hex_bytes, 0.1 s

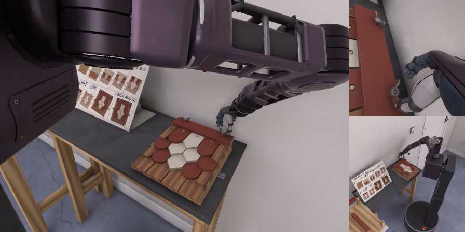R 212 396 615, 0 100 0, -23 0 97, 44, tips 7 11 104, 20 68 105, 6 68 105, -8 34 55, -18 33 50. Base. Camera 475, 3 50 87, 100 -6 0

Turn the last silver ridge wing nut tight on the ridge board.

836803809800800800642800800800800800800800800800800800800800800800800800800
